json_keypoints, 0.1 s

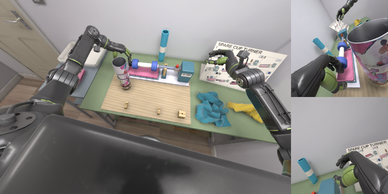R 616 -209 992, 44 71 -55, 89 -41 19, 29, tips 15 25 125, 24 68 126, 6 69 125, -10 41 66, -21 39 59. L 569 284 892, -4 -19 -98, -44 88 -15, 49, tips 15 -15 125, 24 -79 126, 6 -79 125, -12 -80 122, -22 -39 59. Base. Head 14 62. Camera 85 16 1399, 46 12 -88, 25 -97 0
{"right": {"points": [562.5, -293.7, 1058.1, 593.8, -199.1, 986.8, 637.4, -219.0, 996.3], "thumb": [14.8, 24.8, 124.8], "index": [23.9, 68.5, 125.6], "middle": [6.1, 68.9, 125.2], "ring": [-10.0, 40.7, 66.2], "little": [-21.2, 39.3, 59.4]}, "left": {"points": [573.8, 306.9, 1009.9, 553.8, 314.6, 886.9, 584.4, 253.5, 897.6], "thumb": [15.0, -14.7, 124.7], "index": [23.7, -79.1, 125.5], "middle": [5.9, -78.5, 125.0], "ring": [-12.3, -79.9, 121.7], "little": [-21.6, -38.8, 59.2]}, "base": [0.0, 0.0, 0.000], "head": [0.248, 1.078]}

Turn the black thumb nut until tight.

{"right": {"points": [563.7, -294.3, 1057.2, 594.9, -199.6, 986.1, 638.6, -219.5, 995.5], "thumb": [14.6, 24.9, 124.8], "middle": [6.1, 69.3, 124.8], "little": [-20.9, 39.3, 59.6]}, "left": {"points": [598.8, 314.5, 1004.3, 578.5, 322.6, 881.3, 609.1, 261.4, 891.7], "thumb": [15.4, -13.8, 124.6], "index": [23.7, -79.0, 125.6], "middle": [6.2, -78.3, 125.3], "ring": [-12.2, -79.9, 122.1], "little": [-21.5, -38.8, 59.2]}, "base": [0.1, 0.0, 0.000], "head": [0.248, 1.076]}
